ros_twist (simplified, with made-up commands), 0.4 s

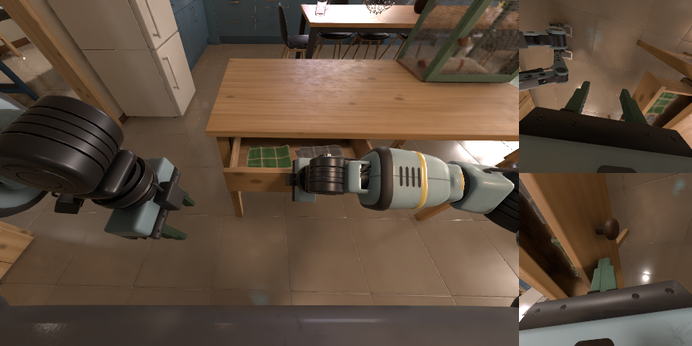R 539 -100 737, 51 17 -84, -85 3 -52, 0. L 360 148 873, 9 -17 -98, 100 -2 9, 55. Base. Head 0 52. Camera 222 0 1191, 62 0 -79, 0 -100 0

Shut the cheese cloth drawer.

right_twist: {linear: {x: 0.105, y: -0.003, z: -0.001}, angular: {x: 0.00, y: -0.12, z: 0.01}}
right_gripper: {position: 0.000}
left_twist: {linear: {x: 0.000, y: 0.000, z: 0.000}, angular: {x: 0.00, y: 0.00, z: 0.00}}
left_gripper: {position: 0.055}
cmd_vel: {linear: {x: 0.000, y: 0.000}, angular: {z: 0.000}}
head: {pan: 0.00, tilt: 0.00}
